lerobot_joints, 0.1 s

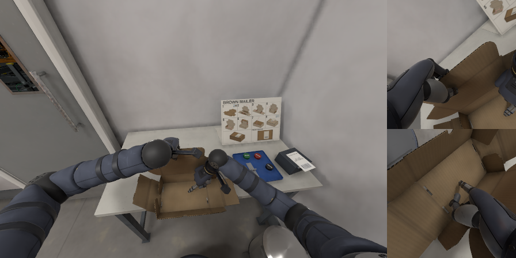R joints 27 27 -43 111 42 -92 -50, 448 -126 820, 25 -38 -89, -5 91 -41, 0, tips 31 83 87, 28 143 98, 6 40 64, -10 38 59, -22 37 54. L joints 65 25 -72 123 28 -98 73, 485 16 997, 15 -3 -99, -98 15 -15, 0, tips 16 -41 124, 23 -54 126, 5 -53 124, -13 -51 121, -28 -51 109. Torso joints 710. Base. Camera 133 -12 1432, 76 -11 -64, -14 -99 0
{"right_j1.pos": 27.1, "right_j2.pos": 27.2, "right_j3.pos": -42.6, "right_j4.pos": 110.5, "right_j5.pos": 41.5, "right_j6.pos": -92.3, "right_j7.pos": -49.5, "right_grip.pos": 0, "right_thumb_x.pos": 31.4, "right_thumb_y.pos": 83.3, "right_thumb_z.pos": 86.9, "right_index_x.pos": 28.5, "right_index_y.pos": 142.7, "right_index_z.pos": 98.3, "right_middle_x.pos": 5.5, "right_middle_y.pos": 40.2, "right_middle_z.pos": 64.1, "right_ring_x.pos": -10.3, "right_ring_y.pos": 38.0, "right_ring_z.pos": 58.6, "right_little_x.pos": -22.0, "right_little_y.pos": 37.5, "right_little_z.pos": 54.3, "left_j1.pos": 64.6, "left_j2.pos": 25.1, "left_j3.pos": -71.6, "left_j4.pos": 123.4, "left_j5.pos": 28.4, "left_j6.pos": -97.9, "left_j7.pos": 72.9, "left_grip.pos": 0, "left_thumb_x.pos": 15.8, "left_thumb_y.pos": -41.4, "left_thumb_z.pos": 124.2, "left_index_x.pos": 23.0, "left_index_y.pos": -53.6, "left_index_z.pos": 125.7, "left_middle_x.pos": 4.6, "left_middle_y.pos": -53.0, "left_middle_z.pos": 124.3, "left_ring_x.pos": -12.7, "left_ring_y.pos": -51.4, "left_ring_z.pos": 120.9, "left_little_x.pos": -27.7, "left_little_y.pos": -50.6, "left_little_z.pos": 109.0, "t1.pos": 709.6, "forward.pos": 0.0, "left.pos": 0.0, "turn_left.pos": 0.0}

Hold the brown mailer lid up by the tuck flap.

{"right_j1.pos": 30.0, "right_j2.pos": 27.9, "right_j3.pos": -40.7, "right_j4.pos": 116.1, "right_j5.pos": 44.2, "right_j6.pos": -99.6, "right_j7.pos": -45.6, "right_grip.pos": 0, "right_thumb_x.pos": 31.4, "right_thumb_y.pos": 83.3, "right_thumb_z.pos": 86.9, "right_index_x.pos": 28.3, "right_index_y.pos": 143.2, "right_index_z.pos": 97.6, "right_middle_x.pos": 5.5, "right_middle_y.pos": 40.3, "right_middle_z.pos": 64.1, "right_ring_x.pos": -10.4, "right_ring_y.pos": 38.0, "right_ring_z.pos": 58.6, "right_little_x.pos": -22.3, "right_little_y.pos": 37.5, "right_little_z.pos": 54.4, "left_j1.pos": 64.2, "left_j2.pos": 25.0, "left_j3.pos": -72.0, "left_j4.pos": 123.1, "left_j5.pos": 28.2, "left_j6.pos": -97.7, "left_j7.pos": 72.9, "left_grip.pos": 0, "left_thumb_x.pos": 17.0, "left_thumb_y.pos": -70.5, "left_thumb_z.pos": 110.2, "left_index_x.pos": 19.2, "left_index_y.pos": -34.9, "left_index_z.pos": 116.8, "left_middle_x.pos": 4.9, "left_middle_y.pos": -46.7, "left_middle_z.pos": 121.2, "left_ring_x.pos": -12.1, "left_ring_y.pos": -47.5, "left_ring_z.pos": 119.0, "left_little_x.pos": -27.0, "left_little_y.pos": -49.1, "left_little_z.pos": 108.4, "t1.pos": 709.4, "forward.pos": 0.0, "left.pos": 0.1, "turn_left.pos": 0.0}
